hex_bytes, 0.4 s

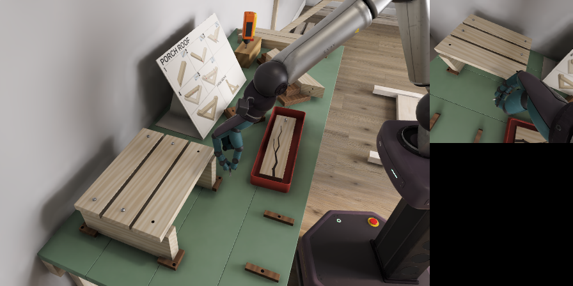R 40 580 556, 11 91 -40, -87 28 40, 1, tips 15 37 124, 24 54 126, 7 52 125, -10 41 62, -22 40 56. Base. Camera 721, 0 67 74, 100 0 0

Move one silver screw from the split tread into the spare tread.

D679DA705918989880FFF800800800800800800800800800800800800800800800800800800
